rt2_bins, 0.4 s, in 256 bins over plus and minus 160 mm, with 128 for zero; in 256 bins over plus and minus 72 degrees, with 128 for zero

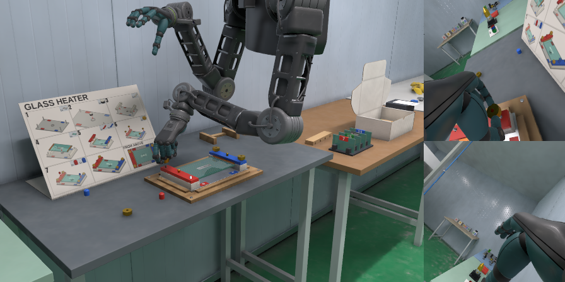R 419 41 449, 46 54 -70, 44 54 71, 96, tips 15 -12 123, 21 106 124, 4 106 125, -13 107 122. L 380 56 65, 0 0 -100, -70 -71 0, 10, tips 17 -29 107, 18 -63 109, 7 -45 63, -10 -43 56. Base. Camera 528 1296 546, -22 -92 -31, -97 23 0

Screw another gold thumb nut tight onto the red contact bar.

0 128 128 128 128 128 128 0 128 128 128 128 128 128 128 128 128 128 128 128 128 129 119 128 128 127 255 128 128 128 128 128 128 128 128 128 128 128 128 128 128 128
